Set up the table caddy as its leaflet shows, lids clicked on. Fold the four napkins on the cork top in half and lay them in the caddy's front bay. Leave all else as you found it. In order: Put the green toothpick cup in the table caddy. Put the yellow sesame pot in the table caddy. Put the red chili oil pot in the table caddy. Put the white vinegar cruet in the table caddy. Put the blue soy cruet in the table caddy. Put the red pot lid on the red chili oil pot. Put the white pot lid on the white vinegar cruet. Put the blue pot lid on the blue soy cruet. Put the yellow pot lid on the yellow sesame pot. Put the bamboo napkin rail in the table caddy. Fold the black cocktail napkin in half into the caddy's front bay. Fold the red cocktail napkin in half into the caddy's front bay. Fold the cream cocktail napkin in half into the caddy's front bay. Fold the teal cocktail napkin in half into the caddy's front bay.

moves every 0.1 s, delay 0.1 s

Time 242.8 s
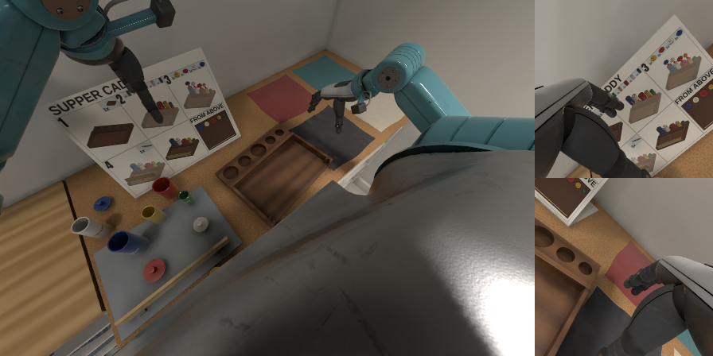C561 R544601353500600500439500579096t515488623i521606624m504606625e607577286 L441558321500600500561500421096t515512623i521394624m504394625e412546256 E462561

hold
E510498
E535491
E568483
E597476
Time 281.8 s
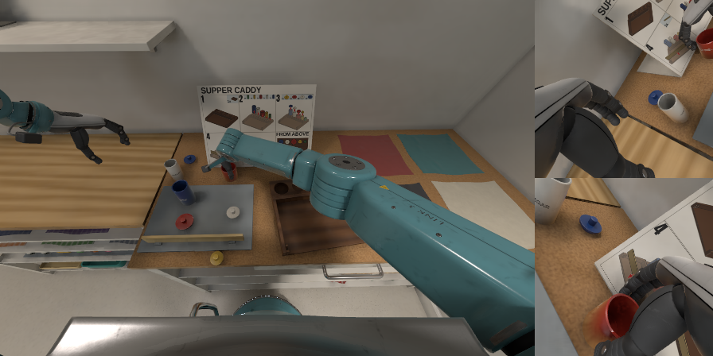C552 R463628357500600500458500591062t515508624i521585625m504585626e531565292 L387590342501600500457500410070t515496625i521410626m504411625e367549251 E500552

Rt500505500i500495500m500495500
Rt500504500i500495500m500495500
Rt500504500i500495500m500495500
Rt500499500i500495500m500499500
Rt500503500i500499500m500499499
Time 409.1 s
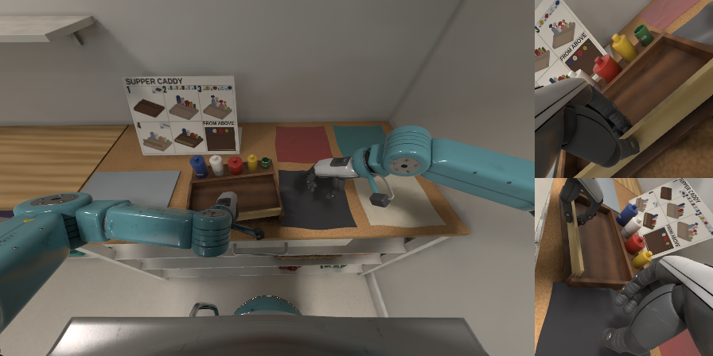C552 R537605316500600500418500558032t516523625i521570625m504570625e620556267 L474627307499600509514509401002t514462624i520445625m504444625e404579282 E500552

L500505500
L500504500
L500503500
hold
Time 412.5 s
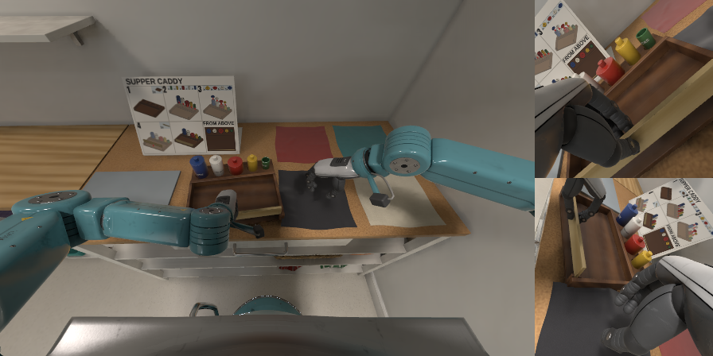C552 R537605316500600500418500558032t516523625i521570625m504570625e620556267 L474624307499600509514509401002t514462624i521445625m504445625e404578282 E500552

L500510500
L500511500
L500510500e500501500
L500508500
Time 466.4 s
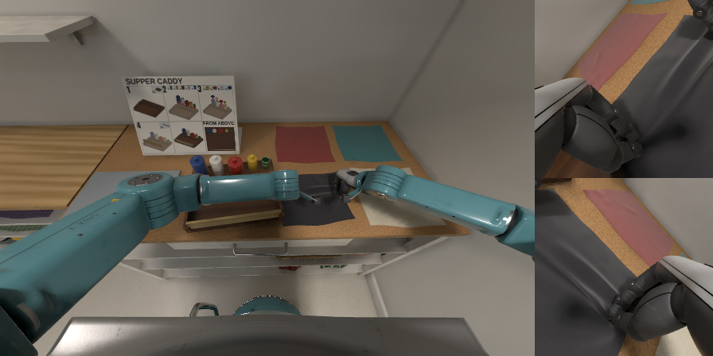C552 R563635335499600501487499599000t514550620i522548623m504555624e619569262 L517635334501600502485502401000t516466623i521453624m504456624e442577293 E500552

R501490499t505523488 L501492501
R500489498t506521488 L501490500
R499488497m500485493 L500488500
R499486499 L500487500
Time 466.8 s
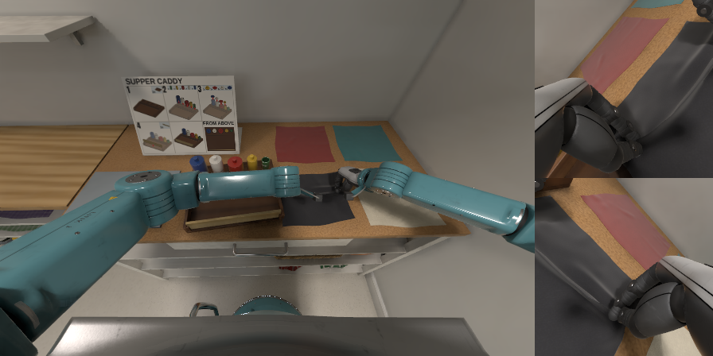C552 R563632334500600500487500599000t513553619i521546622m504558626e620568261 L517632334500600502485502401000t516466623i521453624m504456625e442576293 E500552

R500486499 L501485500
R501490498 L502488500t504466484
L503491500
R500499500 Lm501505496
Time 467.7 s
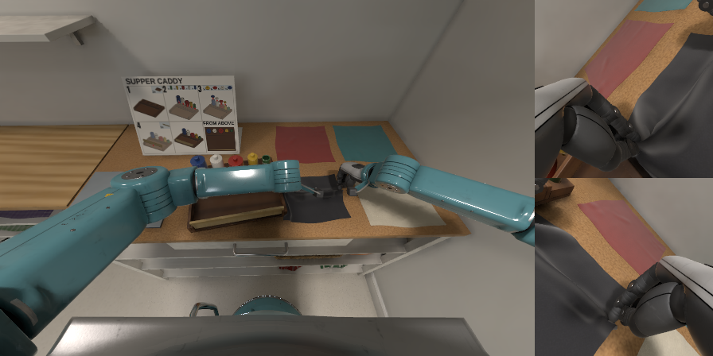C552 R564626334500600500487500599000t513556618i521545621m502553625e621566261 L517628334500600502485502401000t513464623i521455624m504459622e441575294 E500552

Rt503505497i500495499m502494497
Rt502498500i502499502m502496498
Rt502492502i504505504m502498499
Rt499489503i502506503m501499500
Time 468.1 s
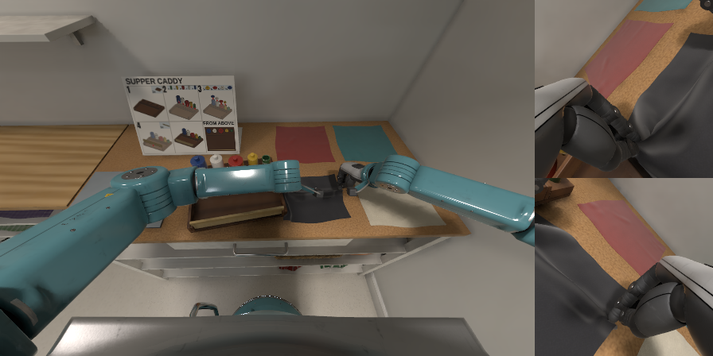C552 R564626334500600500487500599000t514554618i523547624m503554625e621566261 L517628334500600502485502401000t513464623i521455624m504459622e441575294 E500552

R501500499t498487503i502509502m500502500 L504499499
R503500499t498477504i503516504m500510501 L506502498
R505500499t497466504i504526504m500523501 L507506497
R506499499t498464503i503527504m500520501 L508508496
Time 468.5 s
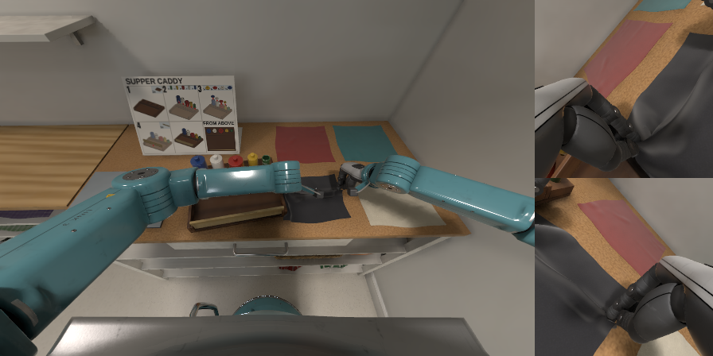C552 R564626333500600500487499599001t512541620i525555627m503558625e621565260 L518629334500600502485502401000t513464623i521455624m504459622e442576293 E500552

R507498499t500479500i500519501m501515499 L508510495
R508497499t501491500i499511499m501508499 L508511495
R508497499t502497501i498508499 L509508495
R508497498i498507498 L510507493e508501499
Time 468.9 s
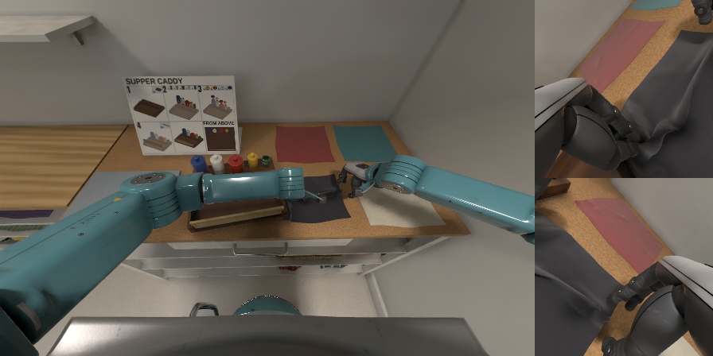C552 R567626333500600500487500599046t512514622i525575630m504577625e623564259 L520633333500600502485502401000t512464623i521455624m504458622e444577292 E500552

R509498498t501500501i498507498 L511504492
R509498498t501500501i498505497 L512502491
R509498498i499501498 L514501490
R508498498i499499498 L509501493
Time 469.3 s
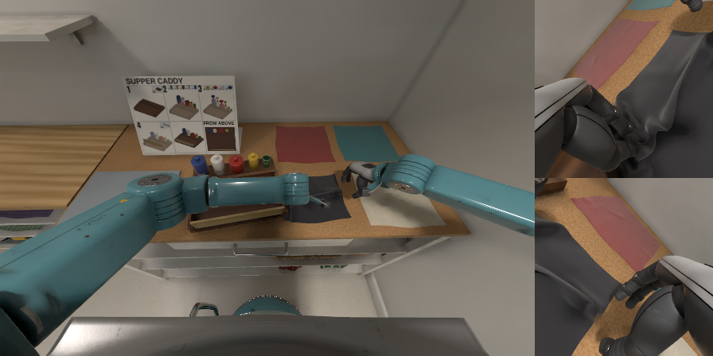C552 R570625332500600500487499599052t513514623i523581628m504579625e625562257 L523634330500600502485502401000t512463623i521455624m504458623e447578292 E500552

R508498499 L511500493
R509498499t501501501i499499499 L512500493
R507498499 L511499494
R503499499 L504500498
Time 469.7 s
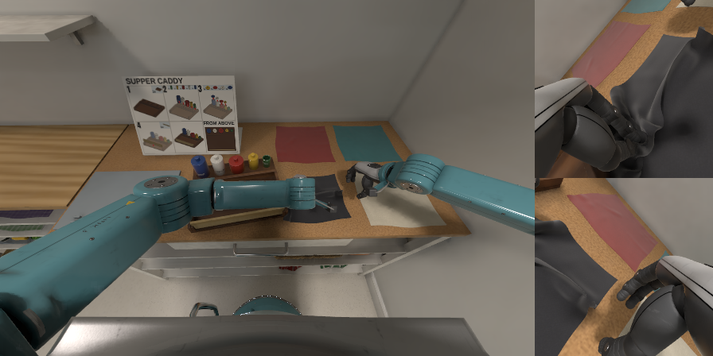C552 R574624332500600500487500599051t514514624i521580626m504579625e626560255 L526635328500600502485502401000t512463623i521455624m504458623e450578291 E500552

hold
L504500499
hold
hold
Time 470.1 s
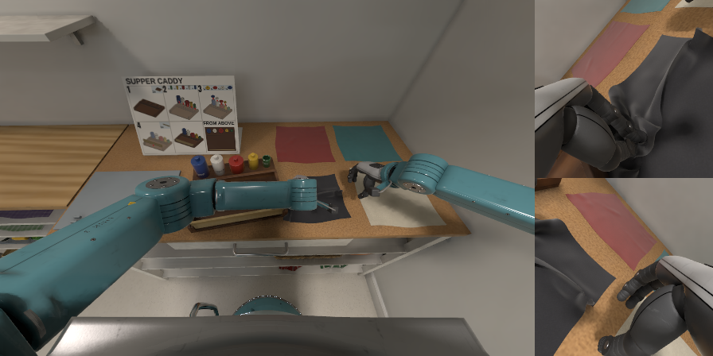C552 R574623331500600500487499599050t514515624i521579625m504579625e626560254 L526635328500600502485502401000t512463623i521455624m504458623e450578291 E500552

hold
R502499500 L506499497
R504499500 L508499495
R505498499 L509499494
R505498499 L510499494
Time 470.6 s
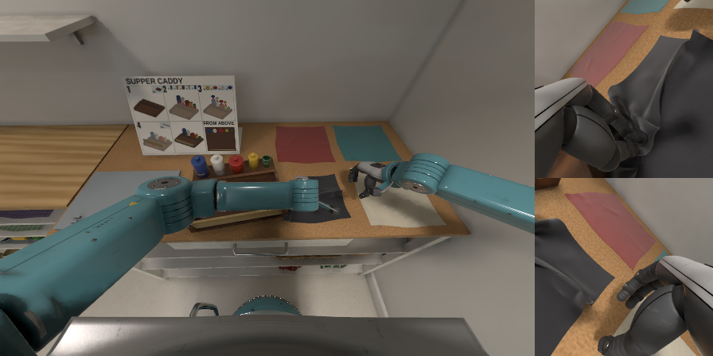C552 R575623331500600500487499599050t514515624i521579625m504579625e627560254 L527635327500600502486502401000t512463623i521455624m504458623e451578291 E500552

R504499499 L510499494
R504499499 L510499494
R505499499 L508500494
R505498499 L507500495
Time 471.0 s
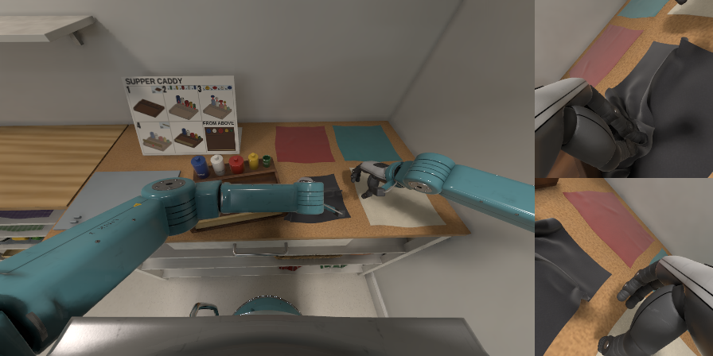C552 R577622331500600500487499599050t514515624i521579625m504579625e627558252 L530634325500600502485502401000t512463623i521455624m504457623e453579290 E500552

R505498499 L507499495
R505498499 L508499495
R504499499 L509499494
R504499499 L510499494
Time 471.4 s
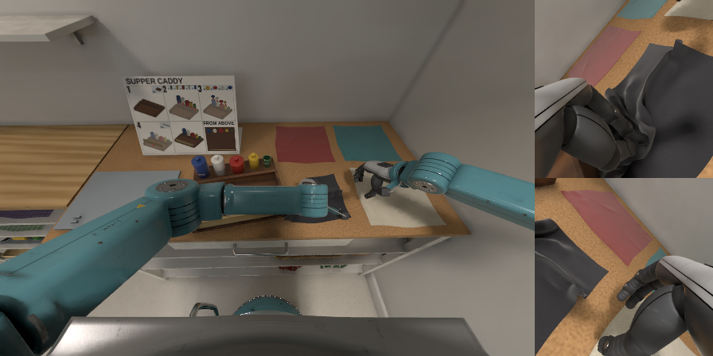C552 R579621330500600501487499599050t514515624i521579625m504579625e628557251 L532634323500600502486502401000t511462622i521455624m504457623e455579289 E500552

R505498499 L510499494
R505498499 L510499494
R503499500
hold
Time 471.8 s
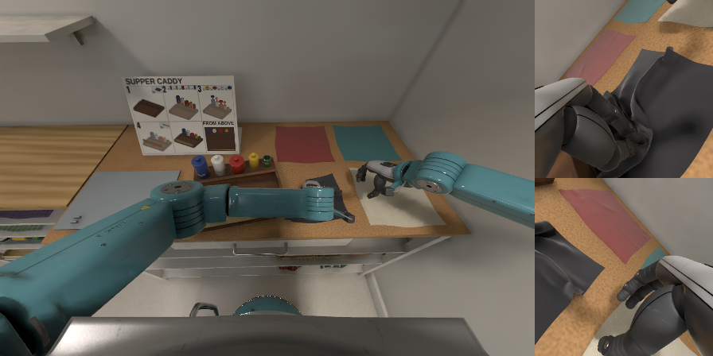C552 R580621330500600500487499599050t514515624i521579625m504579625e629556250 L534634321500600502485502401000t511462622i521455624m504457623e457579289 E500552

hold
hold
L504499499
R500499501 L506498499
R500499502 L507498498
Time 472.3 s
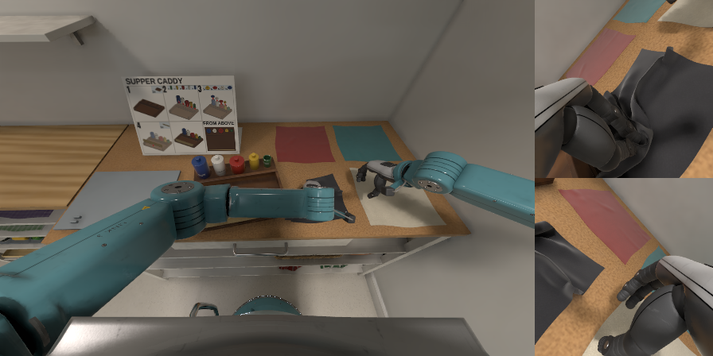C552 R581621330500600500487500599050t514515624i521579625m504579625e629556250 L535634321500600502485502401000t511462622i521455624m504457623e458579289 E500552

R501499502 L508497498
R501499502 L510497498
R501499502 L510497498
R501500502 L510497498
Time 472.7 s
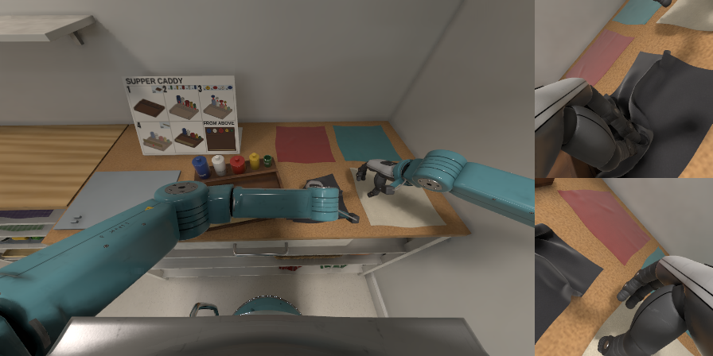C552 R581620331500600500487500599050t514515624i521579625m504579625e629557251 L537633320500600502485502401000t511462622i521455624m504457623e461579288 E500552

R500500502 L506498500
R499499502 L506498500
R500499502 L506498499
L506498499
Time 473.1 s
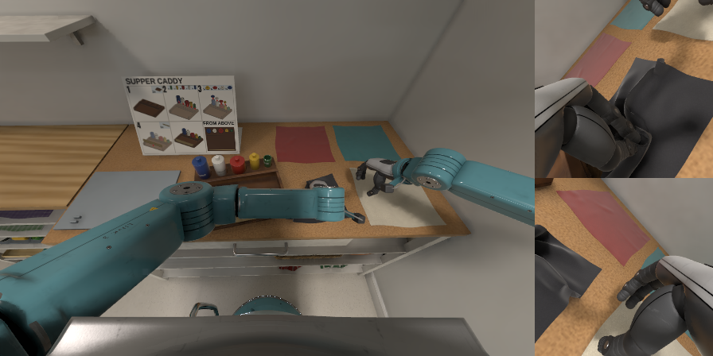C552 R580620332500600500487500599050t514515624i521579625m504579625e628557251 L539632320500600502485502401000t511462622i521455624m504457623e463578287 E500552

hold
hold
hold
hold
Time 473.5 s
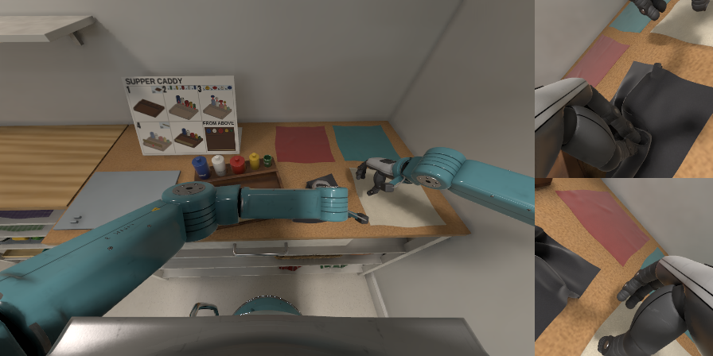C552 R580620332500600500487500599050t514515624i521579625m504579625e628557252 L541632320500600502485502401000t511462622i521455624m504457623e463578287 E500552

hold
hold
L499494501e498494504
L498488502
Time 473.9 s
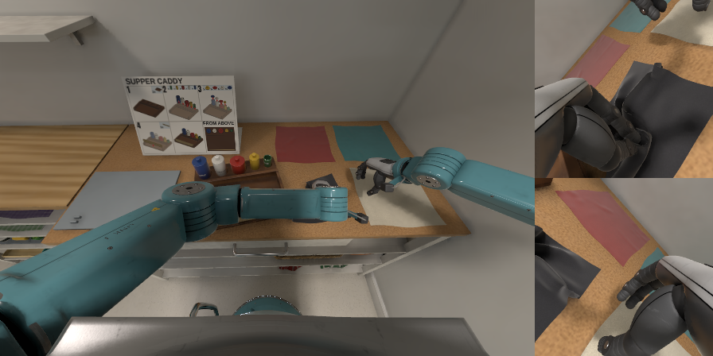C552 R580620332500600500487500599050t514515624i521579625m504579625e628557252 L540631320501600502485502401000t511462622i521455624m504456623e463577288 E500552

L497484503
L496482504
L496481506
L495483506
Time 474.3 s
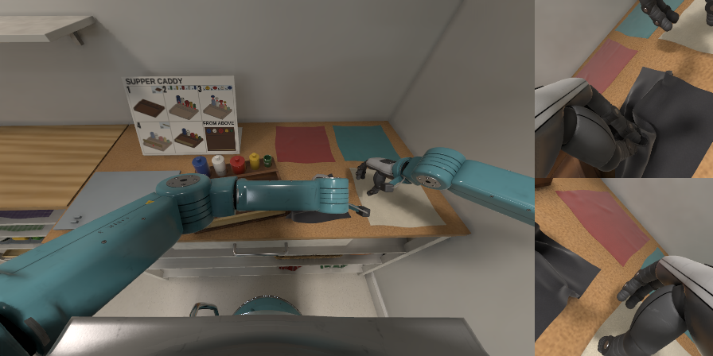C552 R580620332500600500487500599050t514515624i521579625m504579625e628557252 L539625322501600502485502401000t511462622i521455624m504456623e462575290 E500552

L498488504
L500494502
hold
L502499500
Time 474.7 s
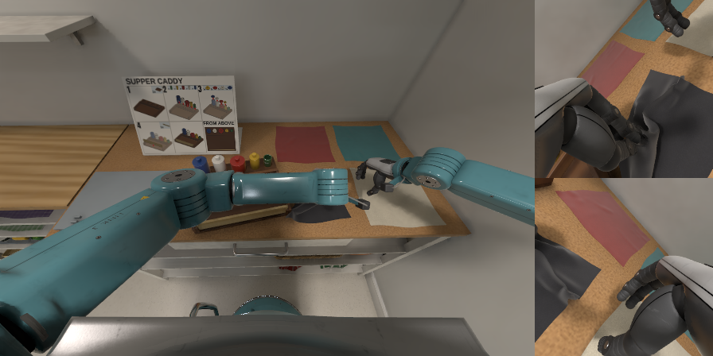C552 R580620332500600500487500599050t514515624i521579625m504579625e628557252 L537621323500600502485502401000t511462622i521455624m504457623e460573291 E500552

hold
L502500499
L502501497
L502504494
L501506491
L501509488
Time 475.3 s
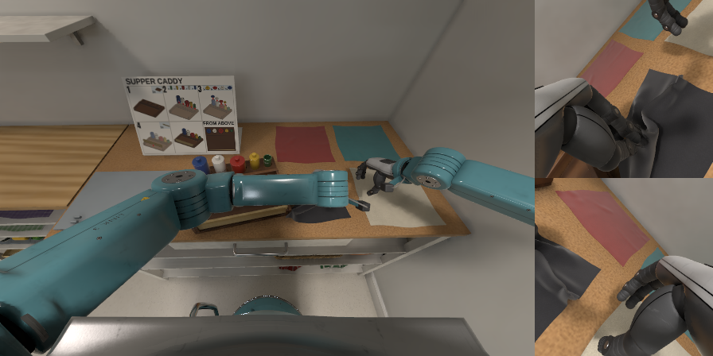C552 R580620332500600500487500599050t514515624i521579625m504579625e628557251 L538622322500600502485502401000t511462622i521455624m504456623e460574291 E500552

L500512486
L499513483
L498513481e499507496
L497513479
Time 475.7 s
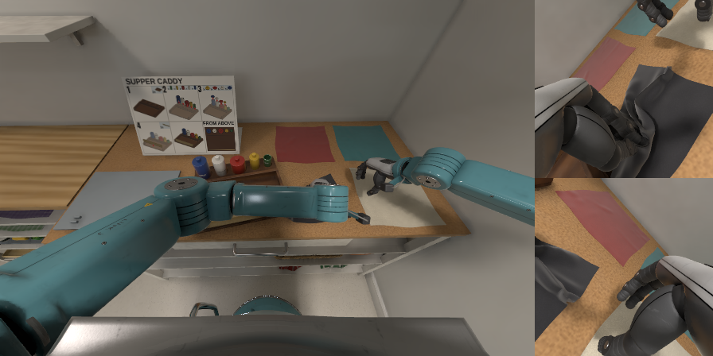C552 R580620332500600500487500599050t514515624i521579625m504579625e628557252 L538626316501600502485502401000t511462622i521455624m504456624e460577289 E500552

L497511478
L497509478e497516490
L496507480e497518488
L497506483
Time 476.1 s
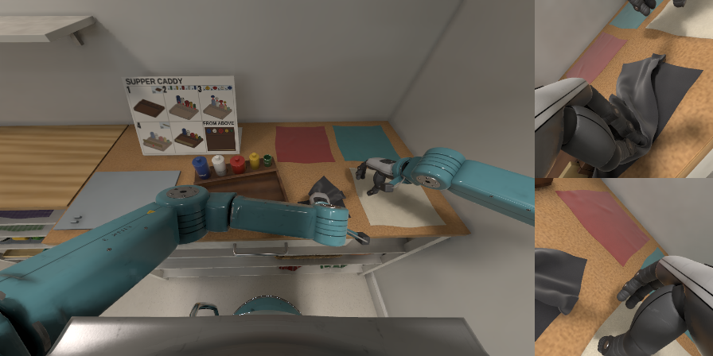C552 R580620332500600500487500599050t514515624i521579625m504579625e628557252 L536631307501600502485502401000t511462622i521455624m504456624e459582286 E500552

L498505486
L499504489
L499502492
L500501495e500506495
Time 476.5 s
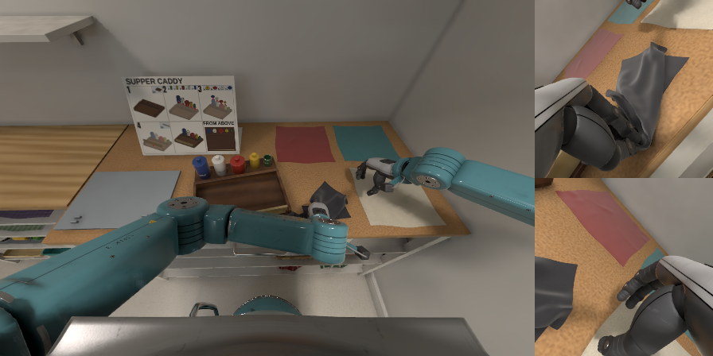C552 R580620332500600500487500599050t514515624i521579625m504579625e628557251 L535633301500600502485502401000t511462622i521455624m504456624e458586283 E500552

hold
L502500498
hold
hold
L503500496
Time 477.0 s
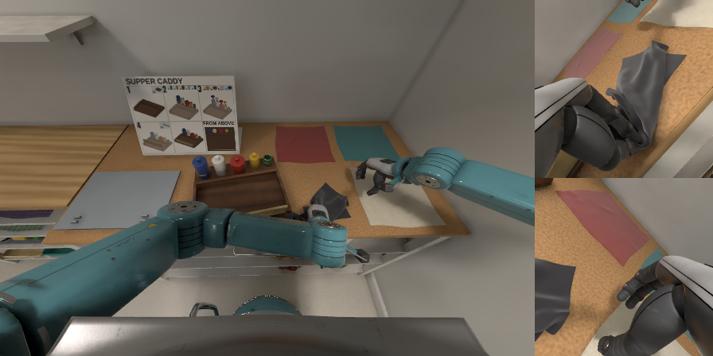C552 R580620332500600500487500599050t514515624i521579625m504579625e628557251 L535634300500600502485502401000t511461622i521455624m504456624e458588282 E500552

L505500494
L506500493
L507500492t508472486
L507500492
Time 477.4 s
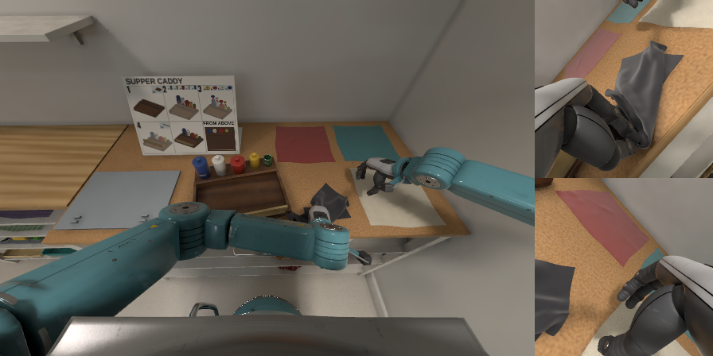C552 R580620332500600500487500599050t514515624i521579625m504579625e628557251 L536634299500600503486503401000t511460622i521455624m503455624e459588281 E500552

L508500491
L509500491
L509500491e506505493
L504501495e504507492
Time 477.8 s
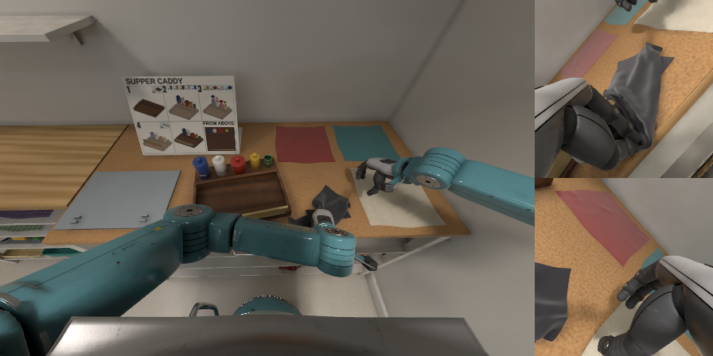C552 R580620332500600500487500599050t514515624i521579625m504579625e628557252 L538634296500600502485502401000t511460622i521455624m503455624e461588280 E500552

L503501495e503506492
Le502503495
hold
hold
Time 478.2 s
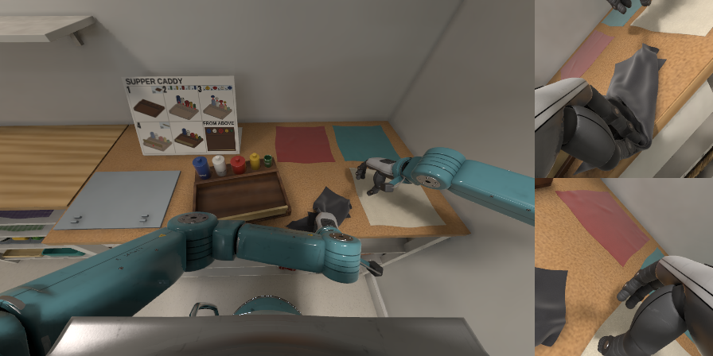C552 R580620332500600501487499599050t514515624i521579625m504579625e628557252 L539634294500600502485502401000t511460622i521455624m503455624e462591277 E500552

R500500500
hold
L500498501
L499496503
L498493507
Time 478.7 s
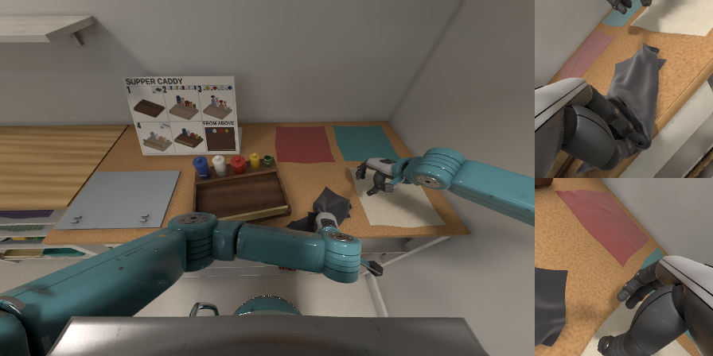C552 R580620332500600500487500599050t514515624i521579625m504579625e628557252 L539634294501600502485502401000t511460622i521455624m503455624e462591277 E500552

L497490510
L497487513
L496483516
L495481519
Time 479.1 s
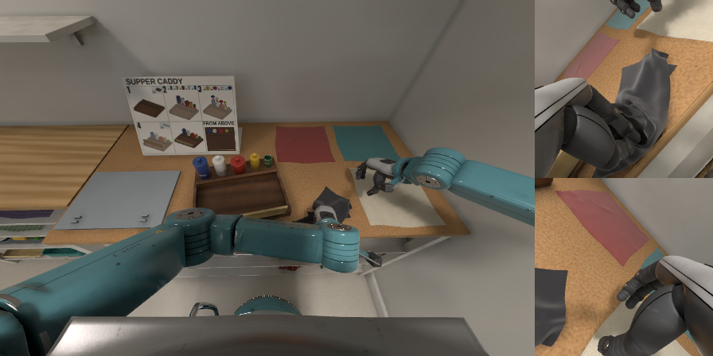C552 R580620332500600500487500599050t514515624i521579625m504579625e628557252 L538630298501600502485502401000t511460622i521455624m503455624e461589279 E500552

L494480522e494482518
L493481525e492474524
L491484527e490473523
L490489529e489480516
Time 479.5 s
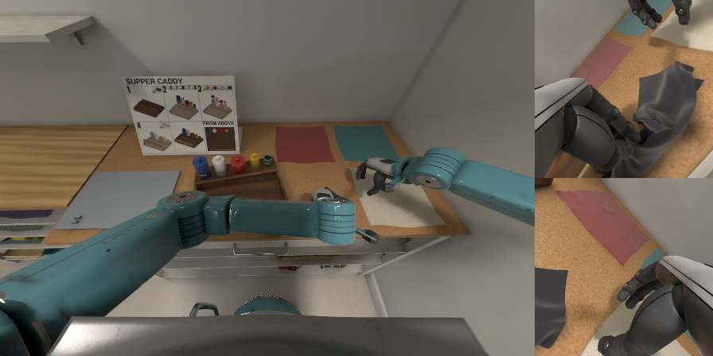C552 R580620332500600500487500599050t514515624i521579625m504579625e628557251 L536622307501600502485502401000t511460622i521455624m503455624e459581287 E500552

L490493530e489485511
L489496530e488483512
L489497530e488484511
L488497531e489489508
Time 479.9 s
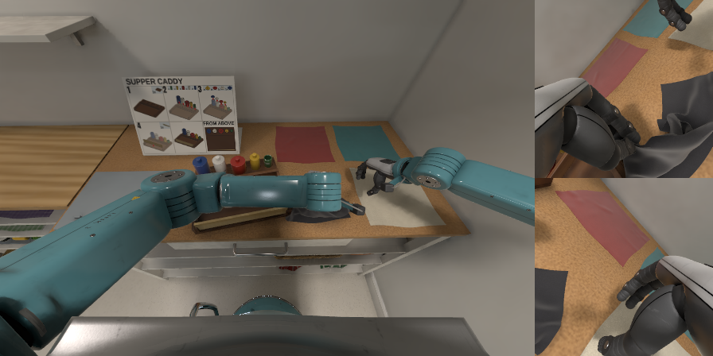C552 R581620332500600501487499599050t514515624i521579625m504579625e628557252 L532618320500600502485502401000t511460622i521455624m503455624e454574293 E500552

L489497531e491492505
L489498529e492494504
L490498526e494492505
L492499523e495491505
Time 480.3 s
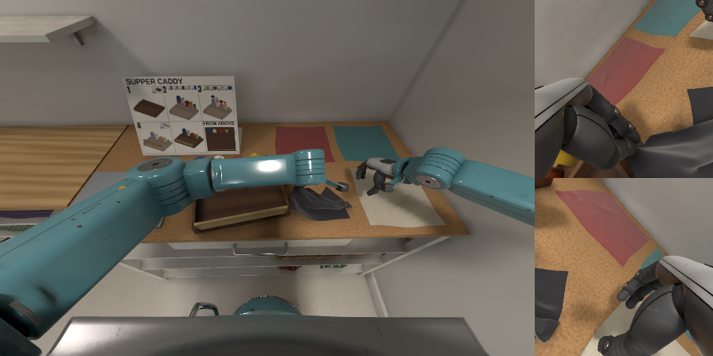C552 R580620332500600500487499599050t514515624i521579625m504579625e628557252 L527617334500600502485502401000t511460622i521455624m503455624e450569296 E500552

L493498519e496492504
L495499513
L497499509
L498500505
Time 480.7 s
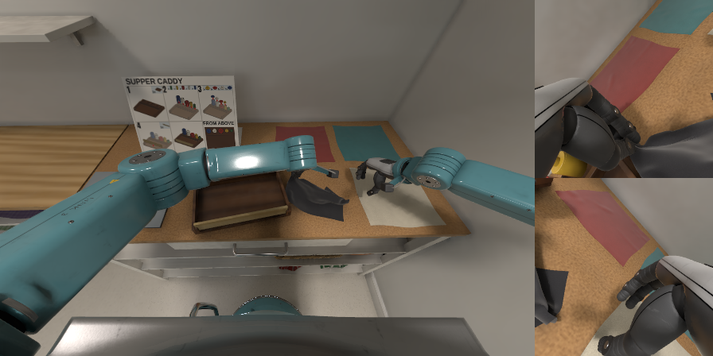C552 R580620332500600500487500599050t514515624i521579625m504579625e628557251 L524617341500600502485502401000t511460622i521455624m503455624e449566297 E500552

hold
L500500500
hold
hold
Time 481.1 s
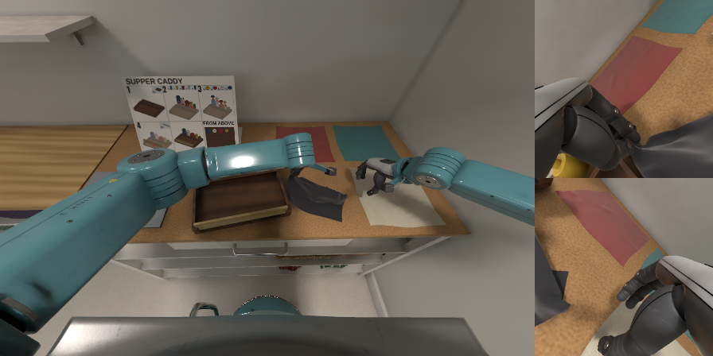C552 R580620332500600500487500599050t514515624i521579625m504579625e628557251 L524616342501600502485502401000t511460622i521455624m503455624e448566297 E500552

R497501500
R493501499500501500500
R489502498
R485503497500501500500
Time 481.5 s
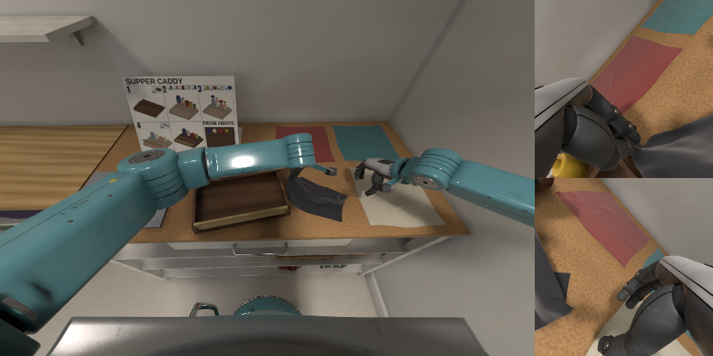C552 R579620332500600501488499599050t514515624i521579625m504579625e628557252 L524616342501600502485502401000t511460622i521455624m503455624e448566297 E500552

R480504496500502500500
R476505496500503500500e492508512
R475508496
R477512496500502500500
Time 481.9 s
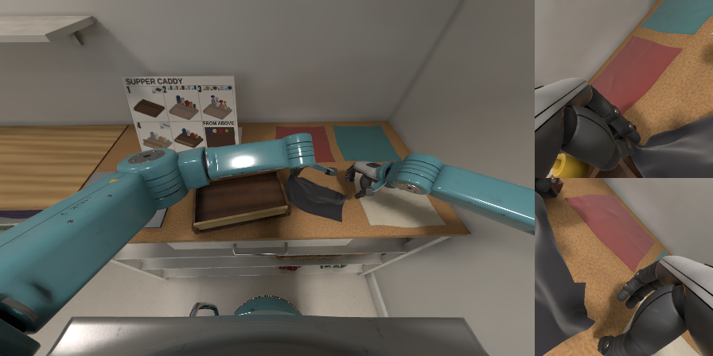C552 R570622331500600501491499600050t514515624i521579625m504579625e625561256 L524617342501600502485502401000t511460622i521455624m503455624e448566297 E500552

R483519497
R490522499
R495520499
R497516499
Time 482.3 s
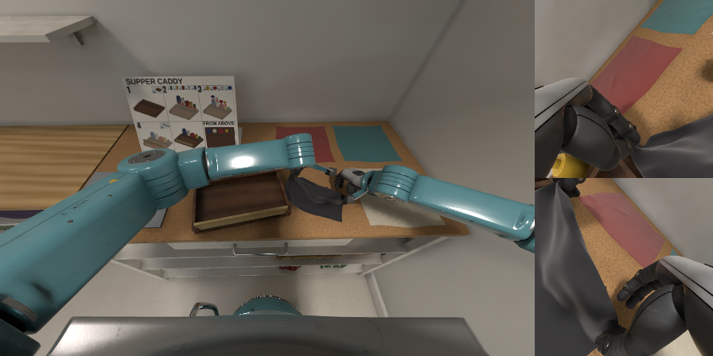C552 R563630330500600500492500600050t515515624i521579625m504579625e621567259 L524617342500600502485502401000t511460622i521455624m503455624e449566297 E500552

R499511499
R499507500
hold
hold
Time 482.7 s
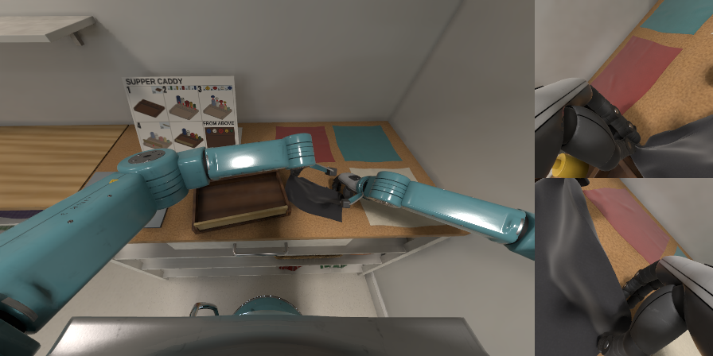C552 R563635329500600500492500600050t515515624i521579625m504579625e620569259 L524617342501600502485502401000t511460622i521455624m503455624e449566297 E500552

R500500500
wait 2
Rt501505500i500495500m500495500
hold
Ri500495500m500495500
Rt500504500i500495500m500495500
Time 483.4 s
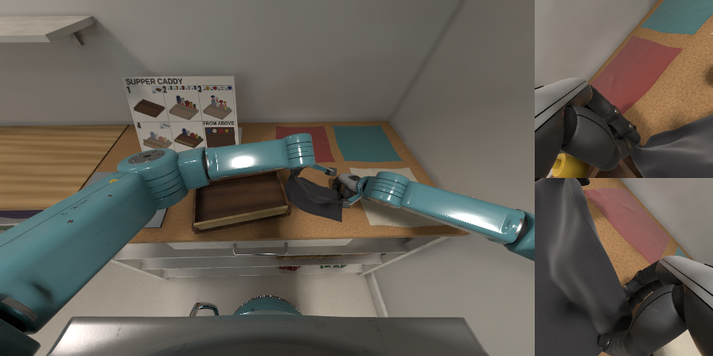C552 R563635329500600500492500600042t515518624i521575625m504575625e620569259 L524617342501600502485502401000t511460622i521455624m503455624e449566297 E500552

Rt500504500i500495500m500495500
Ri500495500m500495500
Rt500504500i500495500m500495500
Rt500504500i500495500m500496500
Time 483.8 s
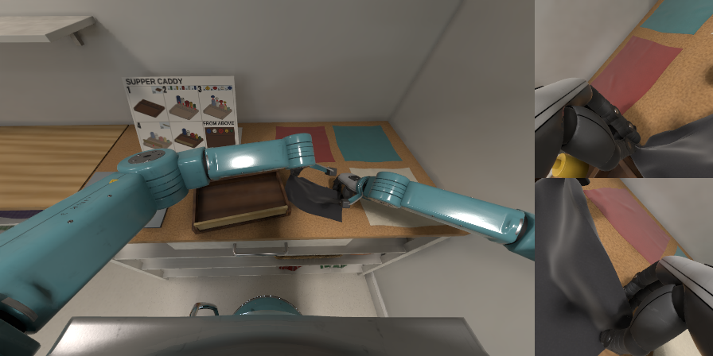C552 R563635329500600500492500600032t515522624i521569625m504569625e620569259 L524617342501600502485502401000t511460622i521455624m503455624e449566297 E500552

Rt500504500i500495500m500495500
Rt500504500i500495500m500495500
Rt500504500i500495500m500495500
Rt500505500i500495500m500495500
